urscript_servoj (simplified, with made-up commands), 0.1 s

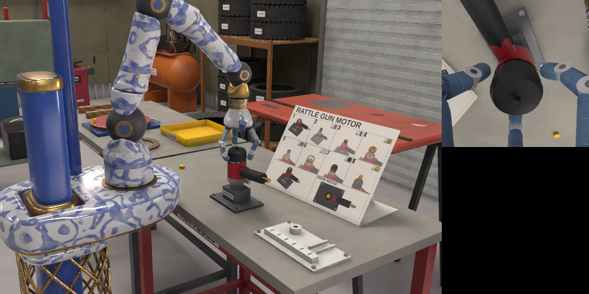R joints 29 9 19 126 -5 46 -132, 392 -67 161, -1 -1 -100, -58 82 0, 65, tips 0 -41 146, 35 21 147, -35 20 146. Torso joints 587. Base. Camera -423 -1263 637, 51 81 -30, 85 -53 0
servoj([0.5081, 0.1571, 0.3383, 2.2036, -0.0858, 0.8006, -2.2981])
rq_move(138)
set_thumb([0.000, -0.041, 0.146])
set_index([0.035, 0.021, 0.147])
set_middle([-0.035, 0.020, 0.146])
set_torso([0.587])
set_base([0.000, 0.000, 0.0000])

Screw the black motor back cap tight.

servoj([0.5059, 0.1552, 0.3363, 2.2027, -0.0843, 0.8033, -2.2814])
rq_move(144)
set_thumb([0.000, -0.039, 0.147])
set_index([0.032, 0.019, 0.147])
set_middle([-0.033, 0.019, 0.147])
set_base([0.000, 0.000, 0.0002])
